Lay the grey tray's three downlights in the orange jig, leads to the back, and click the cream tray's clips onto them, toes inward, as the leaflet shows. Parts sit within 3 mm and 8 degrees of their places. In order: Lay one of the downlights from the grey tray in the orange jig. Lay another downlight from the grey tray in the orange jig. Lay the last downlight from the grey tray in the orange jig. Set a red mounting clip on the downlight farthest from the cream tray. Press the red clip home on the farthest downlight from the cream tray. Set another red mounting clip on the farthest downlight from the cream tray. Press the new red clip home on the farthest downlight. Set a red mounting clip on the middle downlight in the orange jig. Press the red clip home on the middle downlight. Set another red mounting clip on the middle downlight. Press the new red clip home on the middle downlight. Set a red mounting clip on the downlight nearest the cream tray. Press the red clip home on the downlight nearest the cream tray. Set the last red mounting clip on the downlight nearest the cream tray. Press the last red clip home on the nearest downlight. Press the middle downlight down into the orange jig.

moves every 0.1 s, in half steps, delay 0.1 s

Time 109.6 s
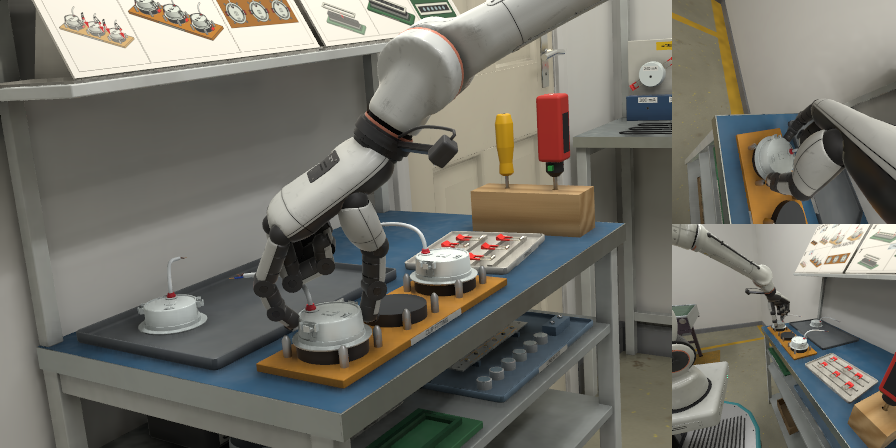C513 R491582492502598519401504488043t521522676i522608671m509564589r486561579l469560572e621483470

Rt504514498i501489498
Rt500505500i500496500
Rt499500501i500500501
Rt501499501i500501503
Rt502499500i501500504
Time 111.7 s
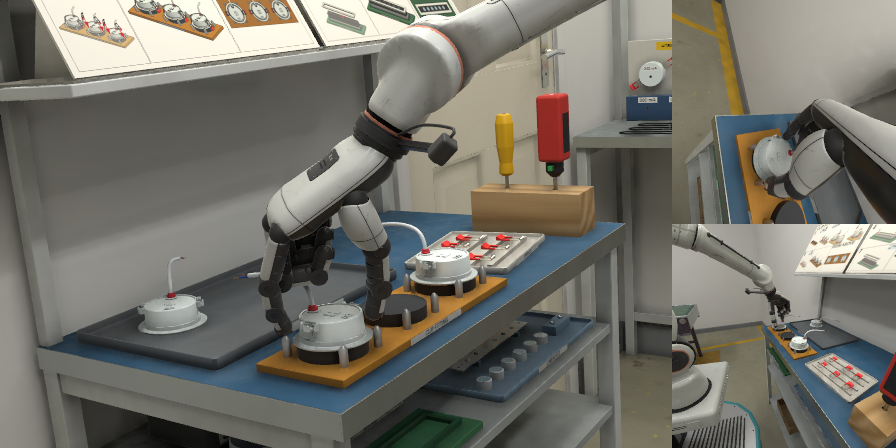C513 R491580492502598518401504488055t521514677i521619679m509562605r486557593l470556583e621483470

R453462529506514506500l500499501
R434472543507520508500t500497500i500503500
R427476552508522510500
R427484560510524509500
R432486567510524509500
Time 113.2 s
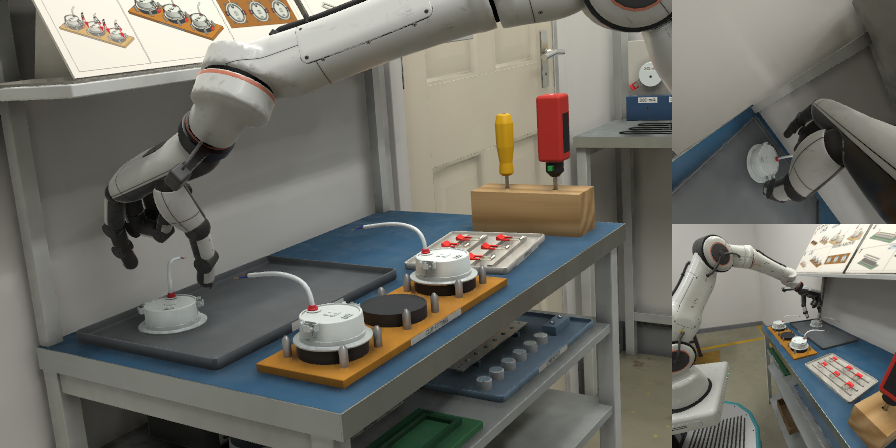C513 R439573530500593536411483543062t521509677i521624678m509562605r486557594l470555585e574499478

R504500499
hold
R504504501
R503512508499498498500
R501524515497498497500
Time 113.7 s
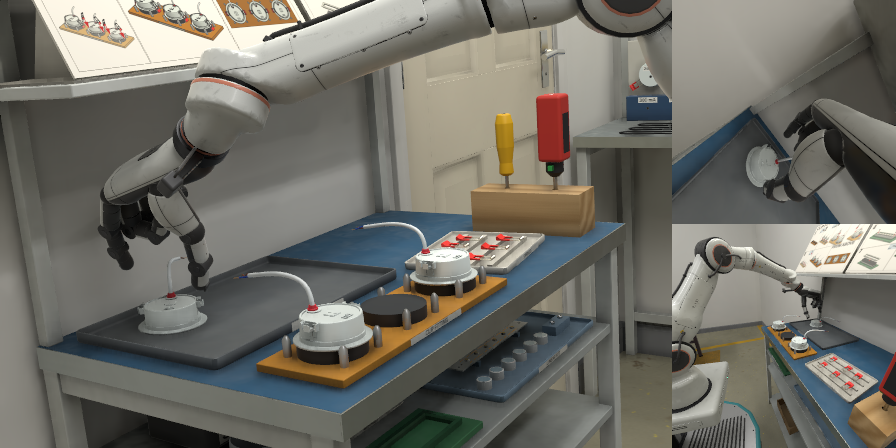C513 R438574530499593537412481544062t521509677i521624678m509562605r486557594l470555585e573500478

R500534519496500495500
R500538519494500494500
R499536517496500493500
R501534515496500495500
R501528510497500497500
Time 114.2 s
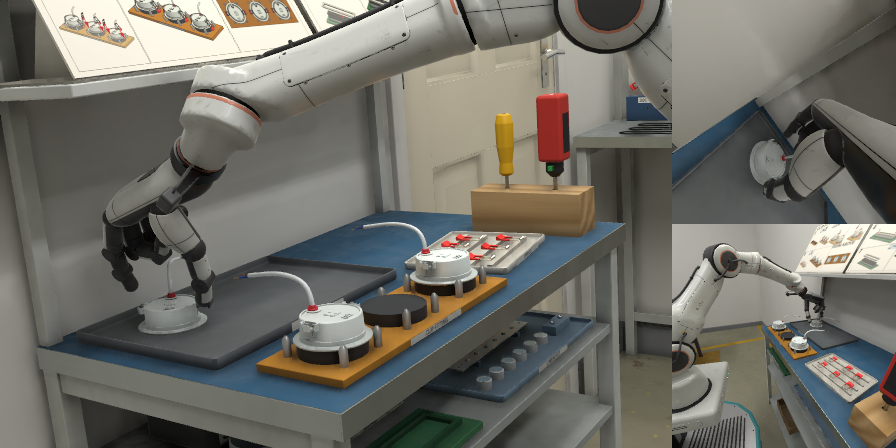C513 R438582535504594533411488544062t521509677i521624678m509562605r486557594l470555585e569503481

R503524508497500497500
R503516503
hold
hold
Rt500502500i500498500
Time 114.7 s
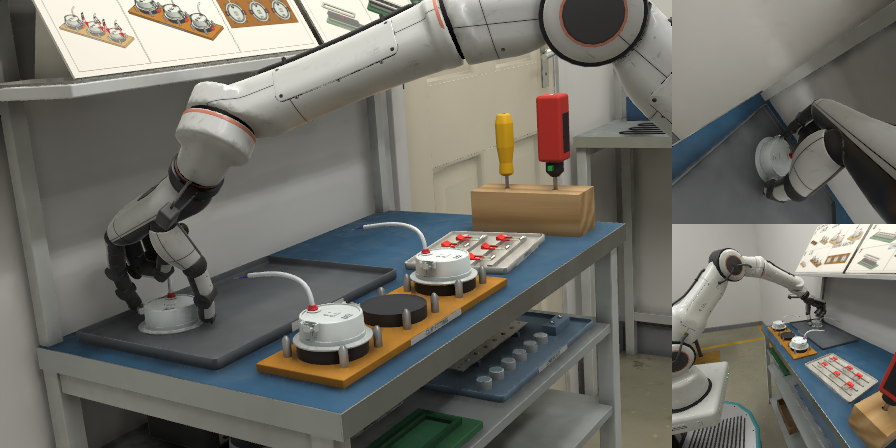C513 R437588537507595531411492544062t521509677i521624678m509562605r486557594l470555585e566506482

Rt500508500i500493500
Rt500511498i500489498
Rt500511496i500489494
Rt500509491i500491489
Rt501505495i500497497
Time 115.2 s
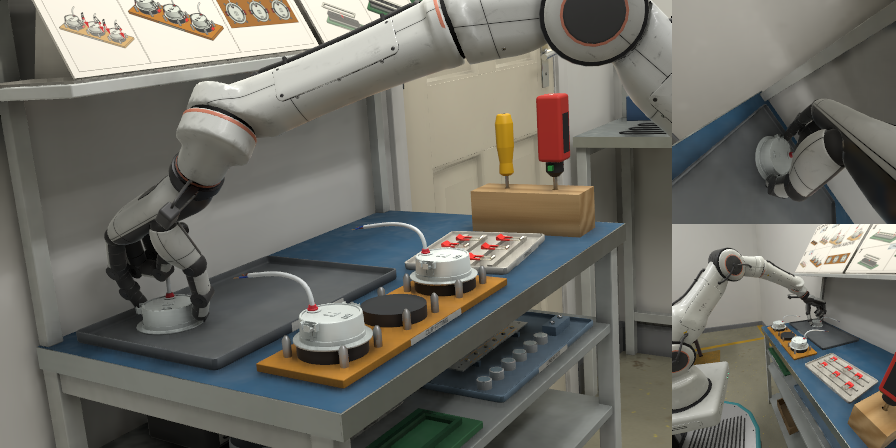C513 R437588537506595531411492544045t521520675i521612675m509562605r486557594l470555585e566506482

Rt500504504i500494504m500500499r500500499l501500499
Rt500509506i502487504m500499495r500500496l501501496
Rt500516503i502481500
R504500499t501518499m500500495r500500496l501501496
Rt502519498i502484495m500500495r500500496l501501497
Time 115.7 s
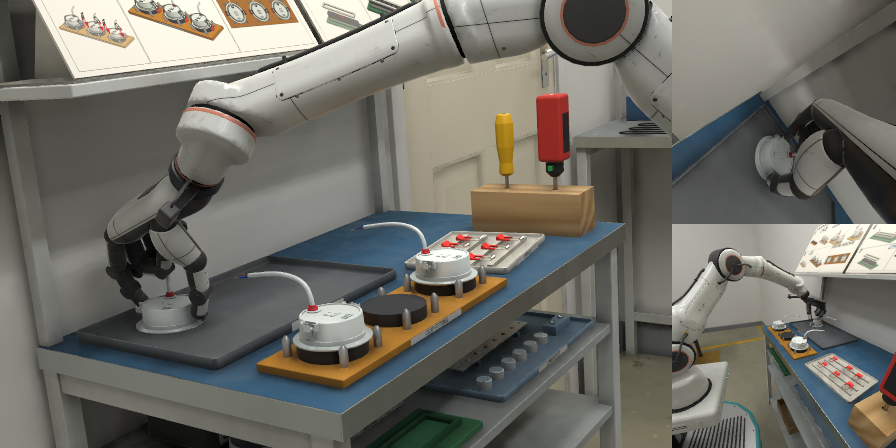C513 R437587537506595531411492544043t521521676i522609675m509561601r486557590l470556581e566506482

Rt502519497r500500496l501501497
Rm500500496r500501496l500501497
R504502499m500500496r500501496l500500497
R506488500501498502500i501484497m500500496r499501496l500501497
R512474498501496502500m500501496r499501496l500501497
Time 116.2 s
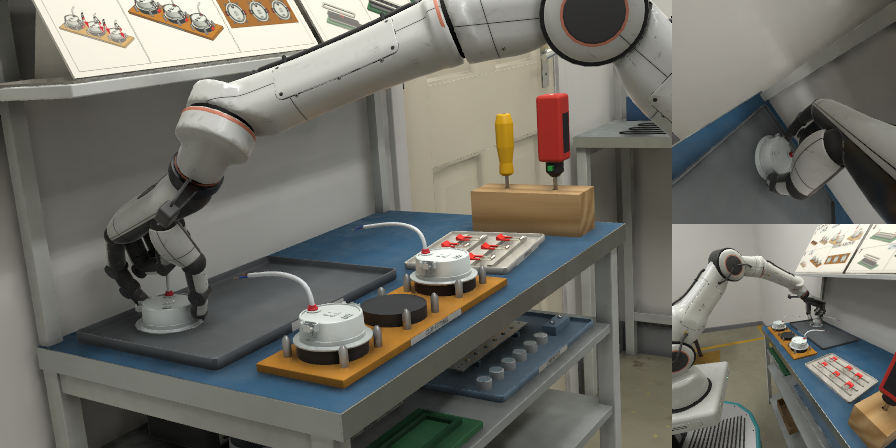C513 R437587537507595531411492544042t521522676i522609674m509561594r486558584l470558576e566506482

R532474495498488501500
R552484491495478497500m500502498r500502498l500501498
R570490489495470497500
R582492485495466497500
R595490483495466497500
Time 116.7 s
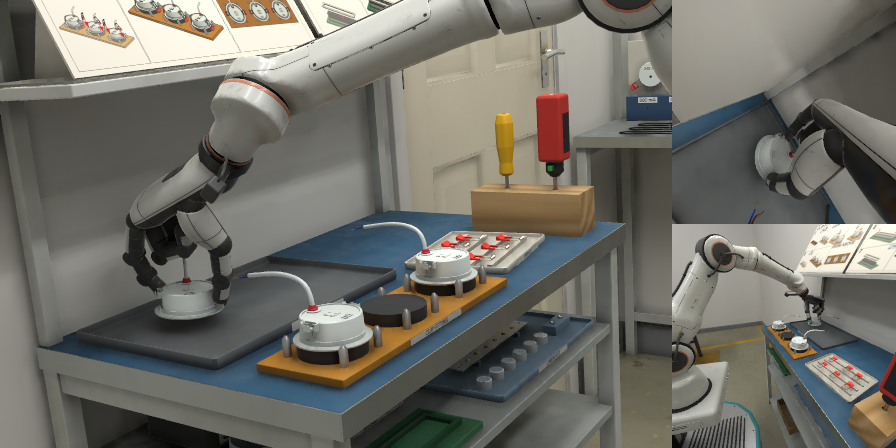C513 R447583535503595530405493530043t522522676i521609673m509563590r486560580l469559572e578497482

R602488478495466497500
R604484476497470499500
R604482476497472499500
R603484474497474499500
R605486473499474498500
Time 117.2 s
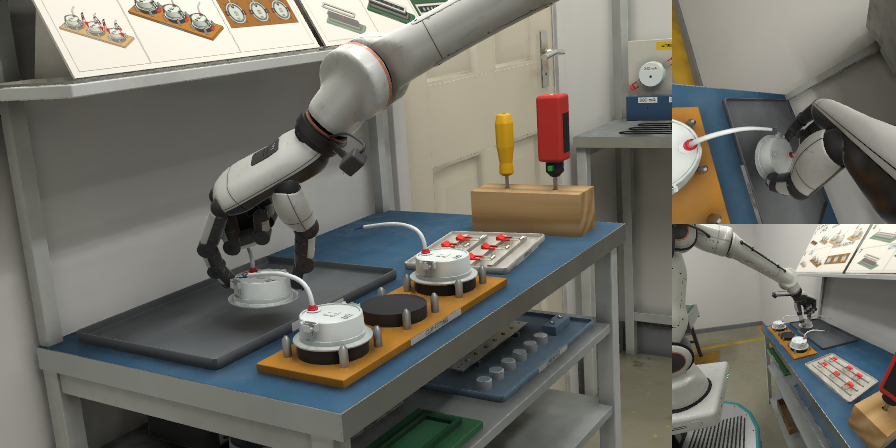C513 R472579528494596529400493499043t522522676i521609673m509564590r486560580l469559572e604486478

R607488472499472498500
R605492473500472500500
R601496474500472500500
R595500476500474500500
R576502481499480498500
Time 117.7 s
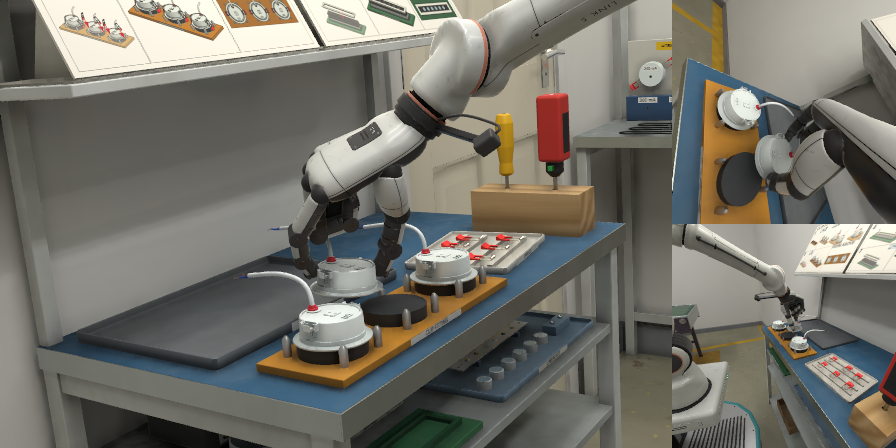C513 R499576521484595528404491474043t522522676i521609673m509564590r486560580l469559572e628483467

R552502487499486498500
R527502493
R510502499497498497500
R502502499
hold
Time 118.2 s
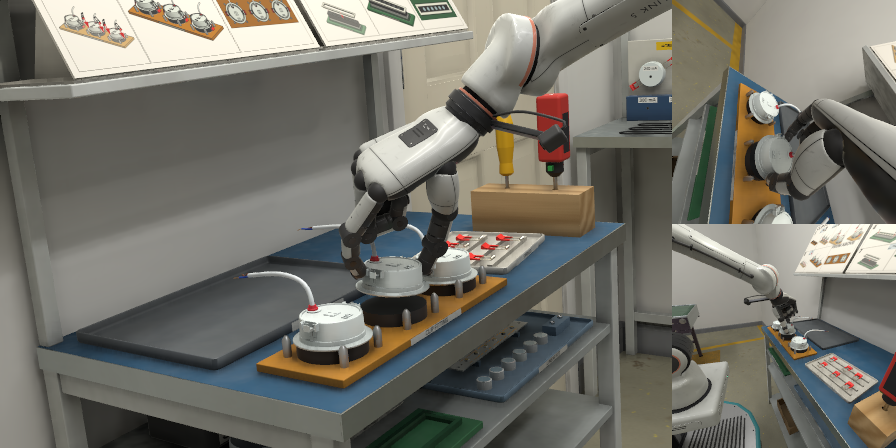C513 R510576518480594526408490463043t522522676i521609673m509564590r486560580l469559572e636484462

R503500497501500497500
R501506497503498495500
R499512498506498492500t499519497i502485497r499501499
R499518498505498490500
R499516498504500492500
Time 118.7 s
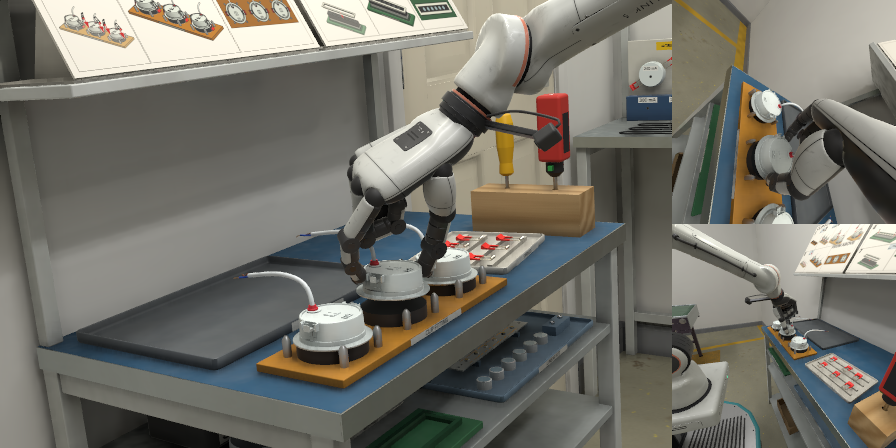C513 R510578518484595527408495462043t521522676i521609673m509564590r486560580l469559572e634484463

R499516498
R501516497
R504510499
hold
Rt502518498
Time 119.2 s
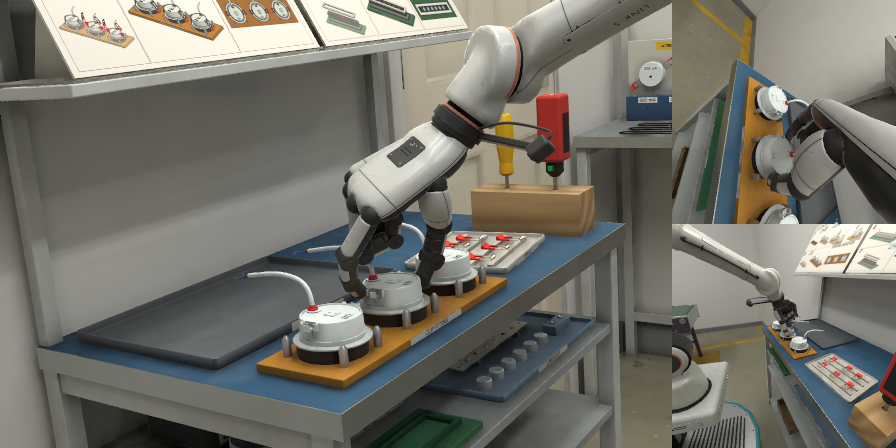C513 R510582518487595529407499462043t520522676i521610673m509564590r485561579l469560572e632484465

hold
Rt503513499i501488499
Rt500505500i500496500
Rt501500500i500501501
Rt500499500i500501503
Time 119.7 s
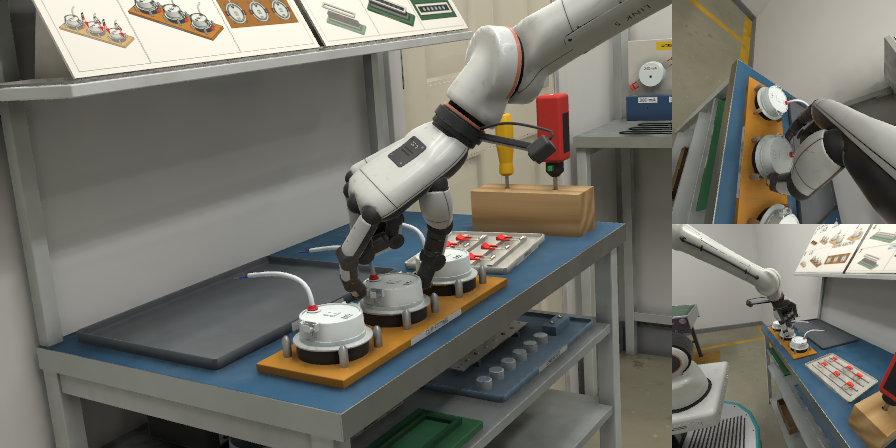C513 R510582518487595529408499462044t521521677i521610674m509564590r485561579l469560572e632484465

Rt500499500i500500504
Rt499498500i500502503
Rt499498500
hold
Rt500499500i500502500m500499507r500498506l501498505
Rt501499500m500498510r500498505l500498504
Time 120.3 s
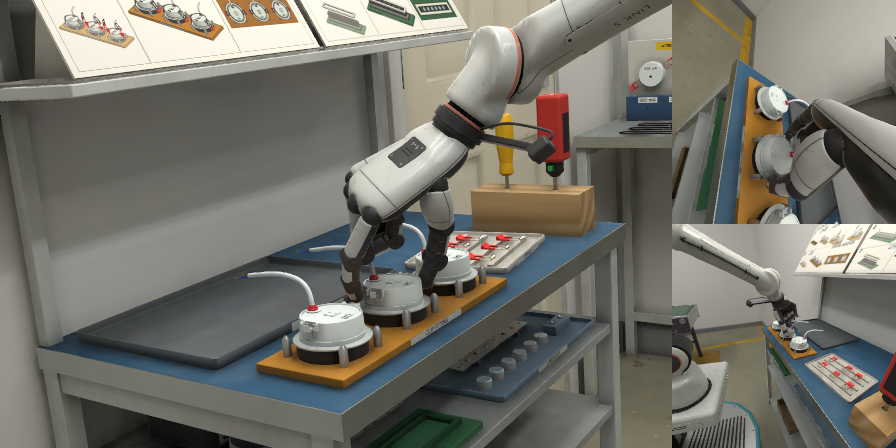C513 R510582518487595529408499462048t520518677i521614678m509564590r485561579l469560572e632484465

Rm500498511r500498509l501497508
Ri501501500m500500508l500499505
Rt500499500r500499506l500501504
Rm500501503r500500503l501500502
Rr500500503l501500502
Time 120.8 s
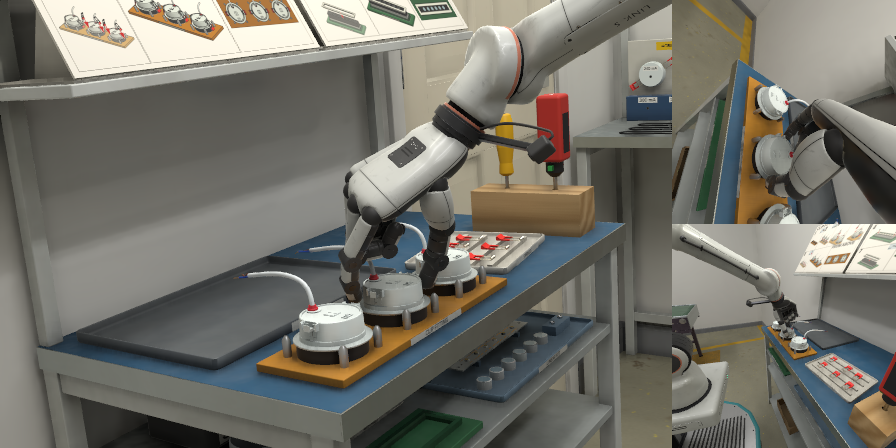C513 R510582518487595529408499462050t521518677i521616678m509562604r486558590l469557581e632484465

Rm500500501r500500502
Rl501499502
R502496499t501497500i500503500
R504480499t501494500i500506500
R504462501500504500500t500503500i499497500
R509452503496514501500t500509495i500489490
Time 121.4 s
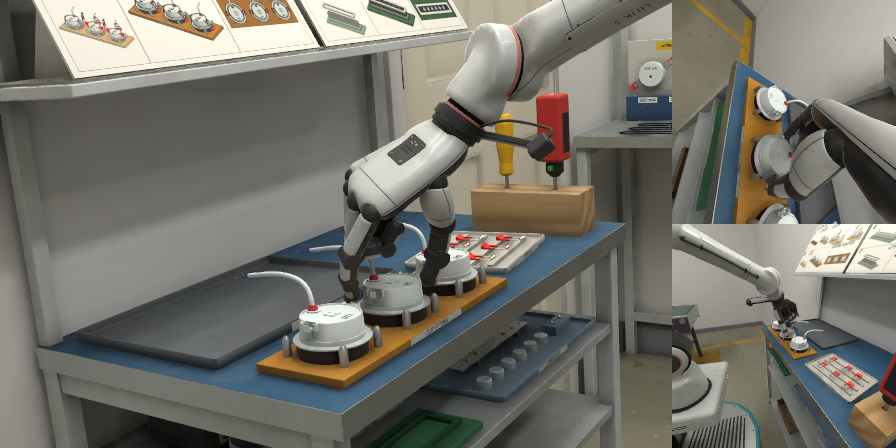C513 R510580518487595529408499462055t522514677i522619678m509562605r486557593l470556584e633484464

R515456506490524501500t500513487i500488488
R518462509488532502500t501510483i502490481
R518470511487536500500t500503491i502489487
R521478518489536499500t501505491i502489493
R523484526492536501500t502510494i502490499
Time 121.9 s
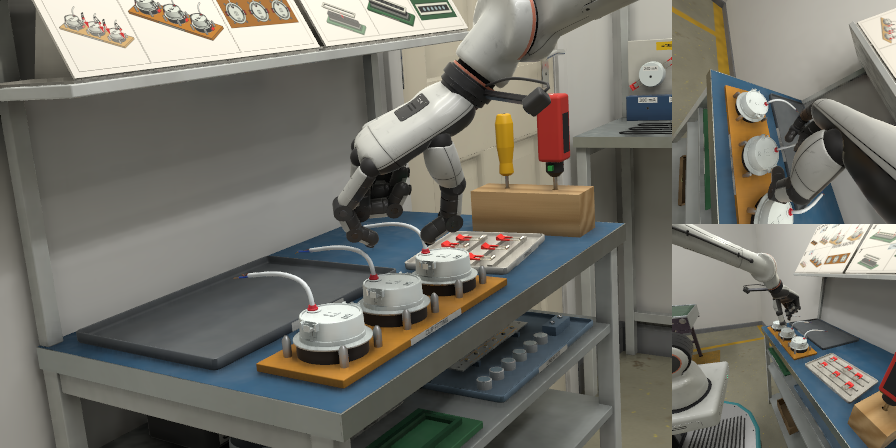C513 R514569520493597522401495488030t522529661i524598657m509562605r486557594l470556584e640485460

R525490532494538500500t502512495i501495500
R527496535493538498500i500496500
R527500542493538498500t501505500
R527500544495536497500t500501500
R530502545497538497500t500501500
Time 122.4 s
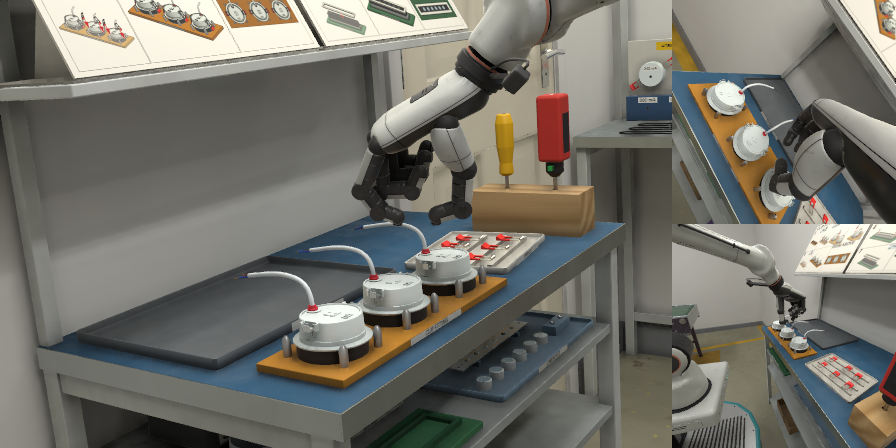C513 R520567528499599516402496521013t525542655i524591657m509562605r486557594l470556584e641485458

R530504545497538497500t499499499i500498499
R529506547499536496500t500502498i501495498m500500497r500500498l500500498
R529508549499536496500t500501500i500499500m500500501r500499500l500500501
R530510551498538494500i500501501m500500501r500500501l500500501
R530510551500540494500m500500502
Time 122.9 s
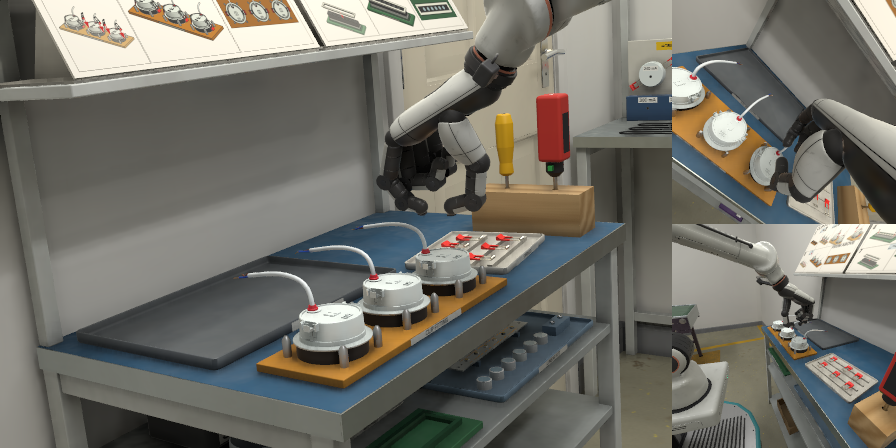C513 R528568541506599510415500553010t524543654i525588656m509562604r486557593l470556583e639485458

R529510549500538494500
R529512549502538493500
R529512549503538495500
R529514549503538495500
R529512547502536493500
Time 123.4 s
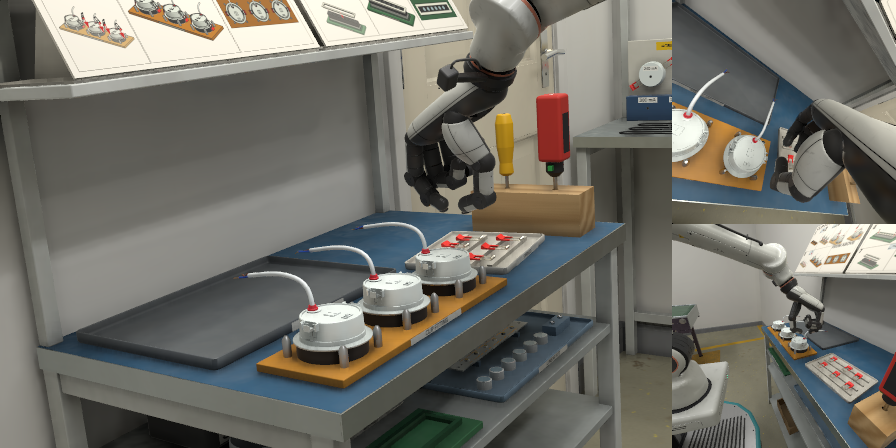C513 R536570554513599504441504580011t524543655i525590657m509562605r486557594l469556585e633484462

R526514546504538492500
R527516544504538494500
R527516542504538494500
R527518542504538494500
R524518540504538494500
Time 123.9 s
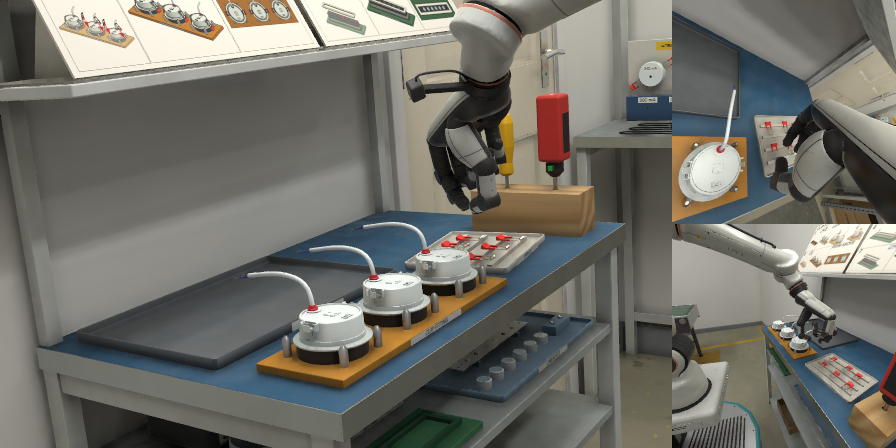C513 R543573567517599500473504596011t524543655i525590657m509562605r486557594l469556585e625483469

R524520538504538494500
R523520537504536494500
R523520537504538494500
R522522535505538496500
R522524533505538496500
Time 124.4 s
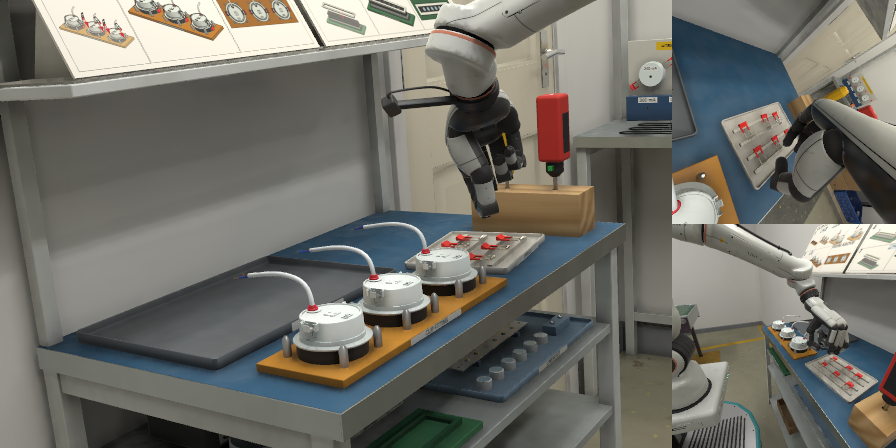C513 R550577577520598497509502600011t524543655i525590657m509562605r486557594l469556585e615484477

R521522531505536496500
R518522530505536496500
R517522526505534496500
R515518520506526498500
R511512513504518499500
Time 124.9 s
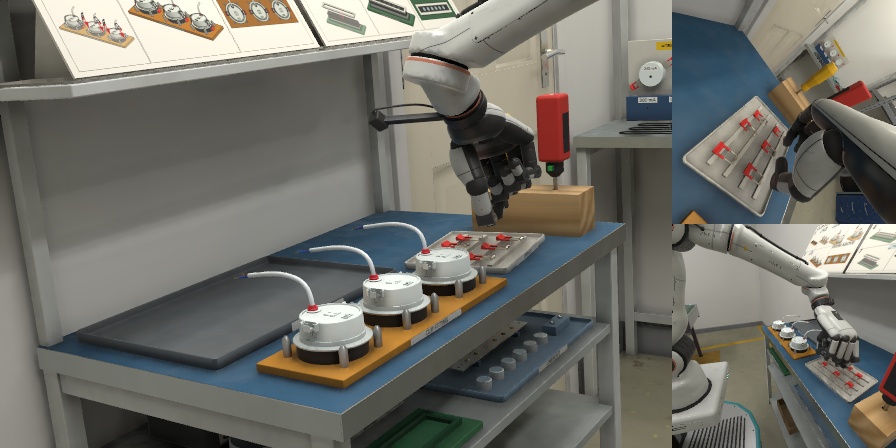C513 R554582585520598494542497590011t524543655i525590657m509562605r486557594l469556585e605487487

R506506506
hold
hold
hold
R500502500498500494500
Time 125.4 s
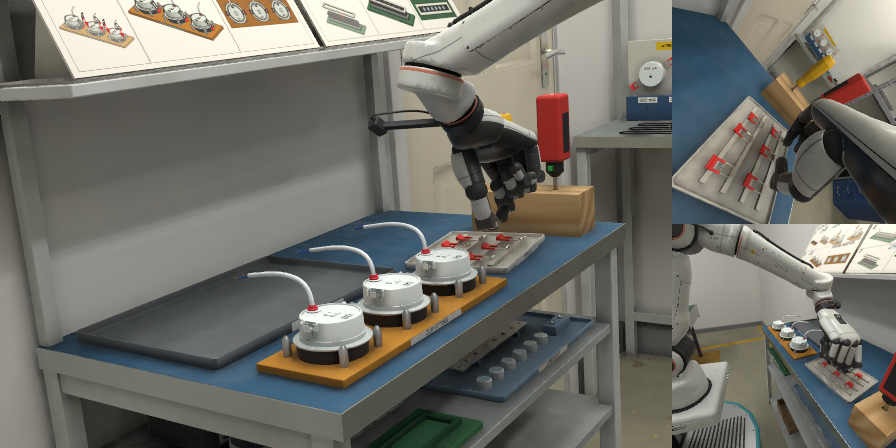C513 R556584588520598494550495587011t524543655i525590657m509562605r486557594l469556585e603488490

R498504501494500487500
R497508503489500480500
R497510505485500475500
R496512508482500470500
R496512508483498468500
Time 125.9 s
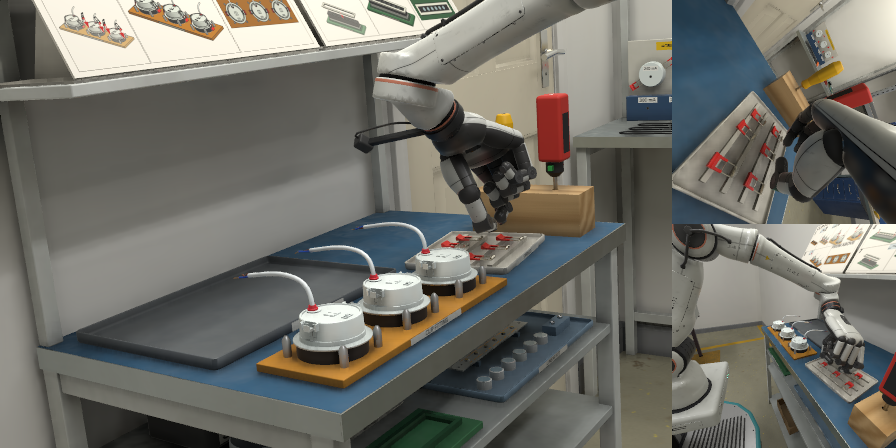C513 R556585588536592485549495587011t524543655i525590657m509562605r486557594l469556585e596492496

R494514506483498468500
R494516506483500470500
R496520506486502471500
R497522505487502475500
R497524505492500482500
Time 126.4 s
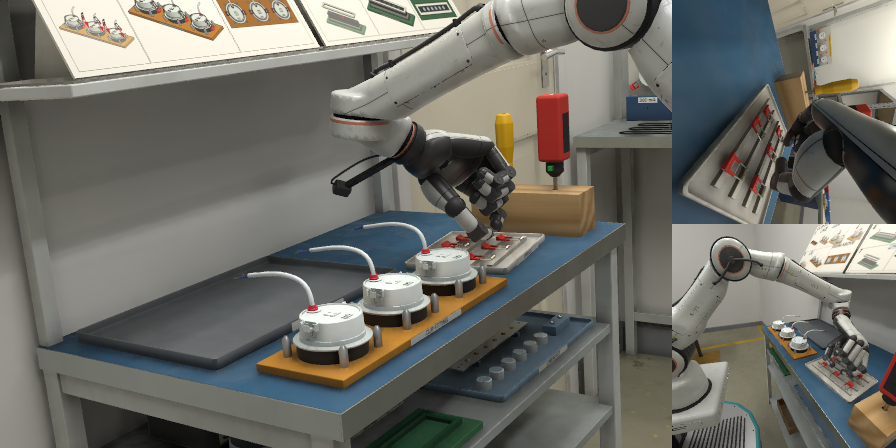C513 R555588590559576472548495588011t524543655i525590657m509562605r486557594l469556585e581504508

R501524502494500489500
R502520499
R504514499
hold
hold
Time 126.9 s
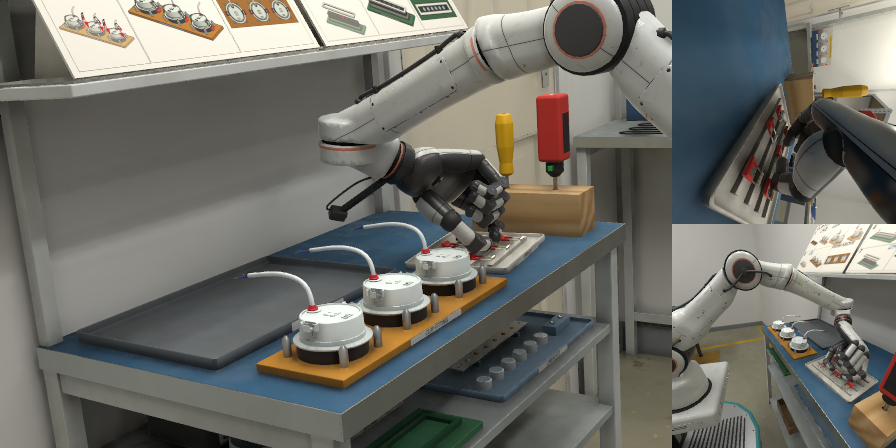C513 R554592590564571470547495588010t523543654i525590657m509562605r486557594l469556585e576510512

hold
Rt502500501
R504502499t501503501i500497500
Rt501505501i500495500
Ri500494499
Rt501503500i500494500
Rt501502500i500495500
Rt501503500i500495500
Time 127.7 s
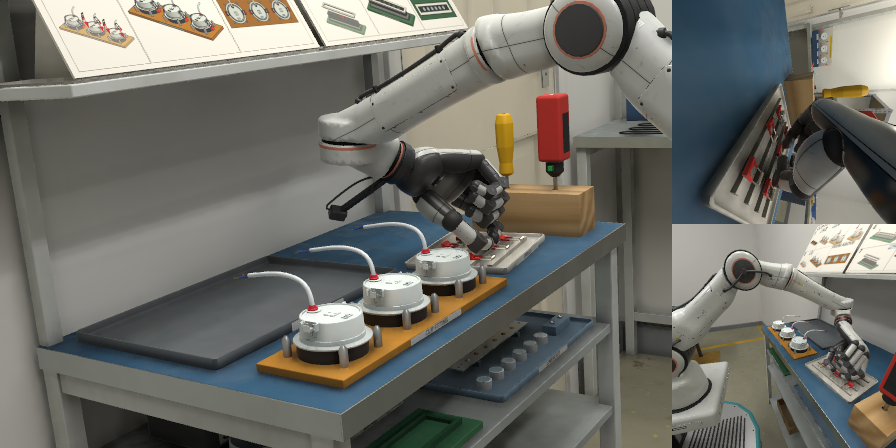C513 R554592590564571470547495588003t523548655i525584657m509562605r486557594l469556585e576510512

Rt501503500i501494499
Rt501500500i500498499
Rt502502498i501497497m500500497r500500497l501500497
R505502496m500499495r500500496l501501496
Rt502503499i501495498r500500496
Rm500500495r500500496l501501496
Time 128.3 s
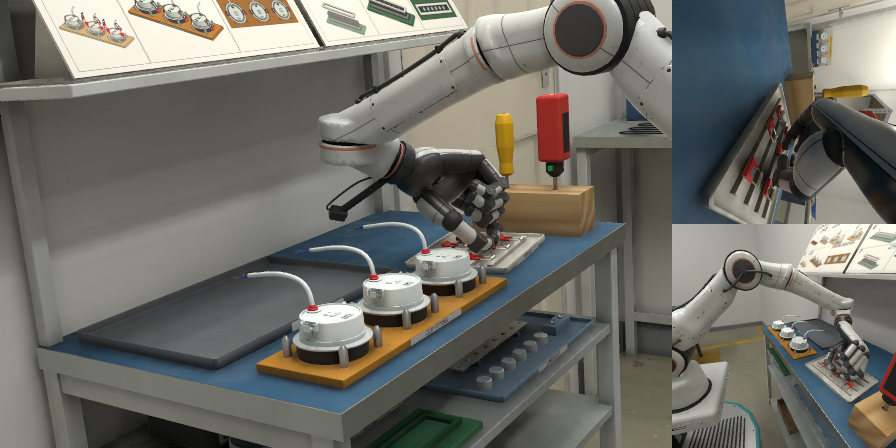C513 R554592590564571470547495588001t524549654i526581657m509561602r486557591l470556582e576510512

Rt500503500i500496499r500500496
Rm500501497r500501497l500501497
Rm500501498r500502498
R504500499t501504499i501495498m500501498r500502498
R503492497t501503499i501496498
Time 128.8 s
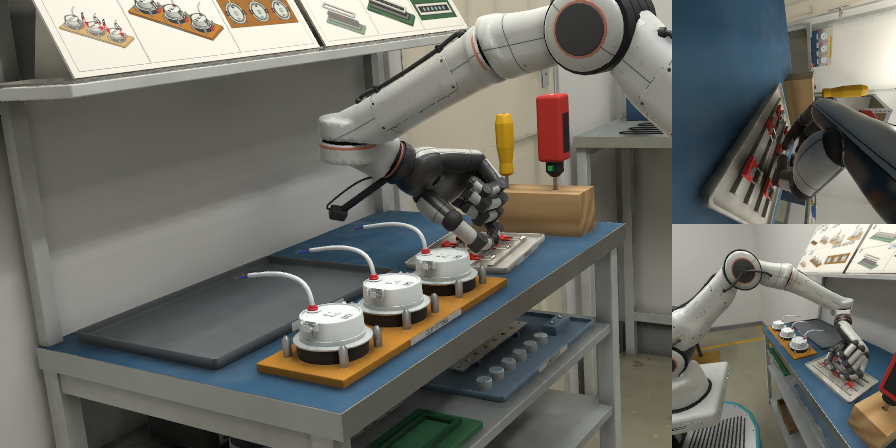C513 R554591590564571470547495588001t523549655i526581658m509562597r486558586l469558577e576510512

R501484491499498504500m500500499l501500499
R495480479498494511500m500500499r499500499
R490480465494490519500t500504498
R486476452492486526500m500500499r500501499l500500499
R485474444492482532500t501505498i501495497m500500498r500501498
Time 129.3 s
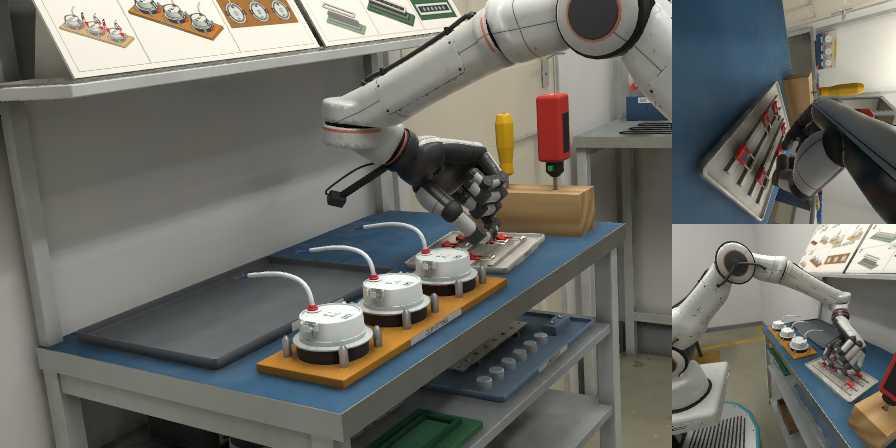C513 R553588586560574470544501590001t524549655i526581658m509563595r486559584l470558576e580505507

R483472443494482534500i501494497m500501497r500501497l500501498
R483472443494482534500t501506497m500501497r500501497l500501497
R483474443492482532500t500507497i501493496m500501497r500501497
R481476445492482532500t500508497i501492496
R481476445493482534500
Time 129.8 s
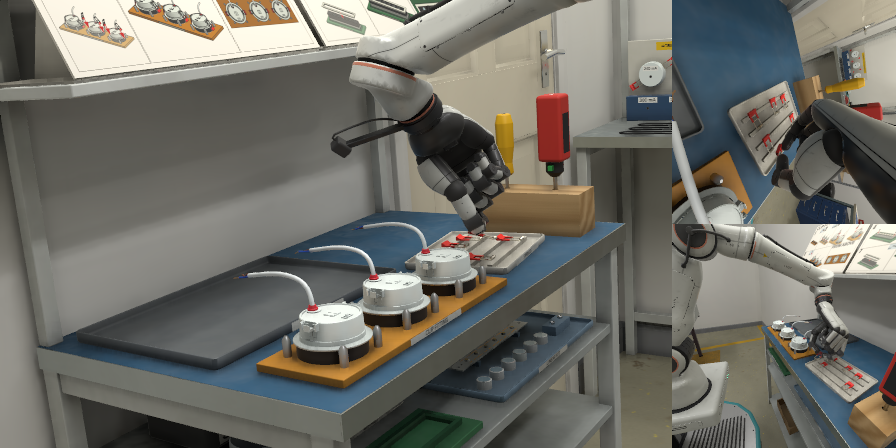C513 R547582571541587474525517595002t524549655i526580657m509564591r486560581l469559573e597490491

R481476445493482534500m500500499r499501499
R480476448493482534500
R478478448492484532500
R480478448490484533500
R480480448491482535500
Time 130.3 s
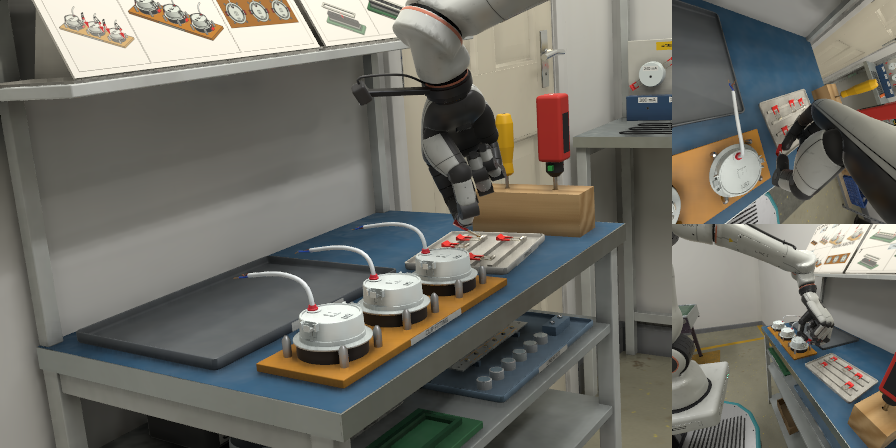C513 R539576557519594473501527596002t524549655i526581658m509564589r485561580l469559573e614484478

R479480450493482534500
R477482451493482536500
R477484451494482534500
R475486449494484534500
R471486446494482534500
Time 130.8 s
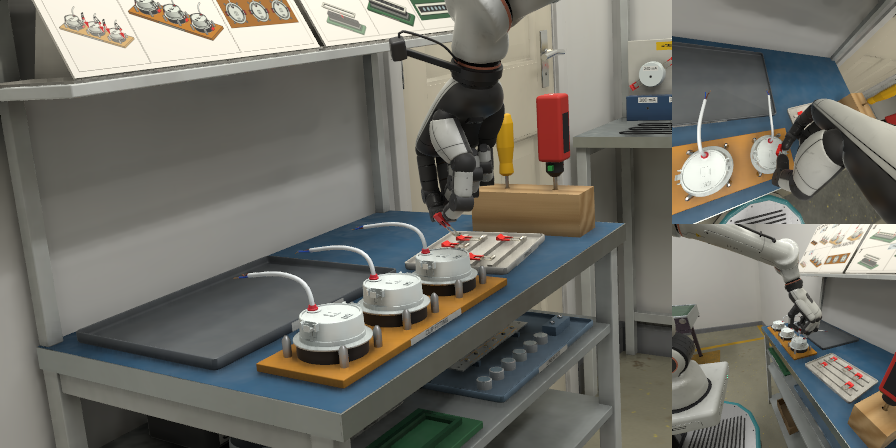C513 R531571543495595468475530592002t524549655i526581658m509564589r485561580l469559573e628483467

R471490444494482534500
R465494440495480535500
R460498438496480533500
R455500435498478532500
R450506433498478532500
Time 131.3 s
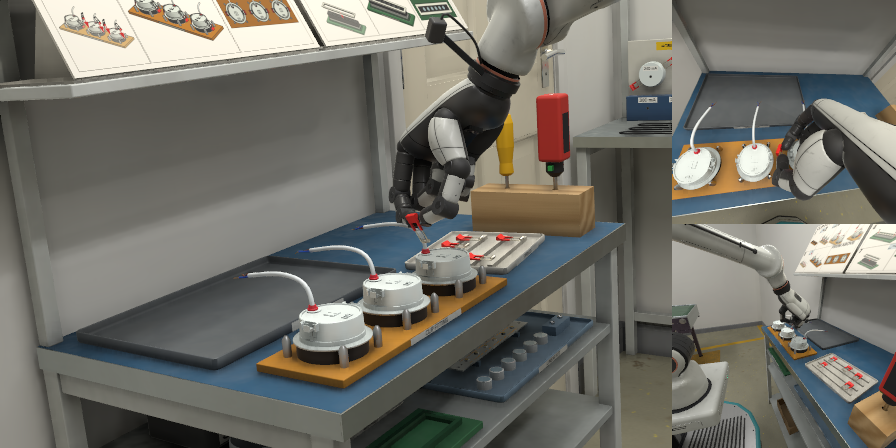C513 R519569527474589462451521584002t524549655i526581658m509564589r485561580l469559573e637485459

R443512426498478532500
R438516422498476530500
R439516426497478528500
R447518436498482526500
R466524455500488519500
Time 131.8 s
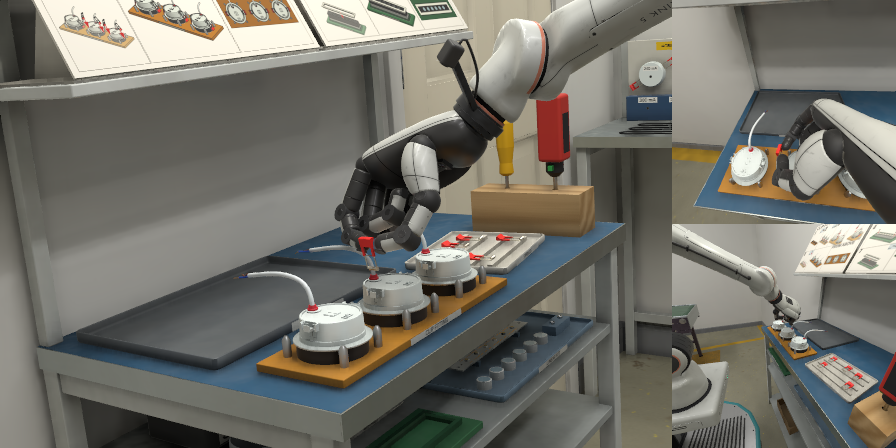C513 R502571507461580455430506571002t524549655i526581658m509564589r485561580l469559573e637484461

R483526476499494511500
R495518491
hold
Rt500506497i501493496l501501499
Rt500504497i501495497
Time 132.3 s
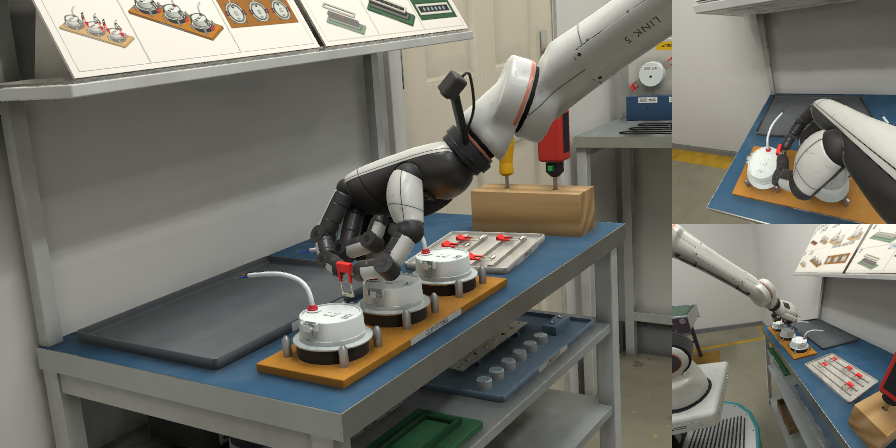C513 R497575501457577452425500567002t524549655i526581658m509564589r485561580l469559573e634484464

R504500499t500504498i501496498m500500502r500500501l501500501
R504502494497504503500m500499503r500499502l501499502
R506504492497508503500m500499503r500499503l501499503
R508504491496510501500m500499502l501499502
R506504494496508501500
